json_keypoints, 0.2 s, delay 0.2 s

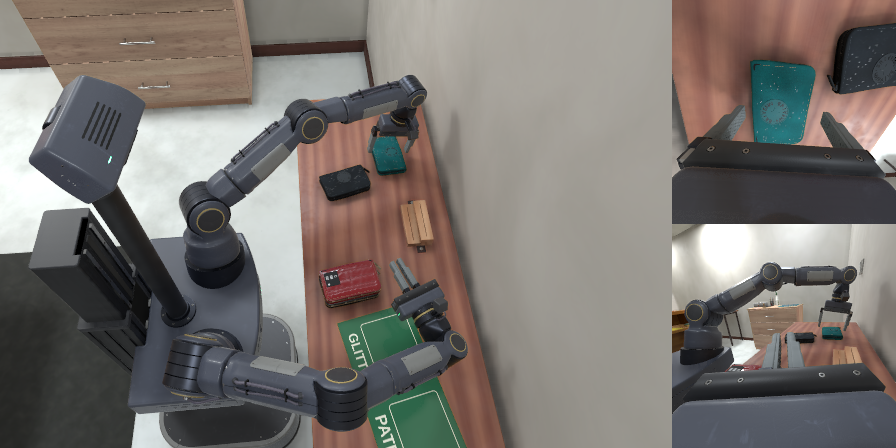R 526 4 154, -37 92 12, 93 38 0, 8. L 584 466 48, -18 -2 -98, -98 -9 18, 110. Base. Camera 324 -551 1210, 5 54 -84, 100 -9 1
{"right": {"points": [571.1, -106.7, 139.7, 513.2, -1.6, 153.9, 539.4, 9.1, 153.9]}, "left": {"points": [606.1, 468.2, 165.6, 520.4, 460.0, 59.7, 647.7, 471.6, 35.7]}, "base": [0.0, 0.0, 0.000]}

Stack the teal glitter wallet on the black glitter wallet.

{"right": {"points": [570.9, -106.6, 139.7, 512.6, -1.7, 154.1, 539.6, 9.3, 154.0]}, "left": {"points": [606.2, 468.0, 145.9, 534.1, 461.0, 37.4, 633.9, 470.0, 18.5]}}
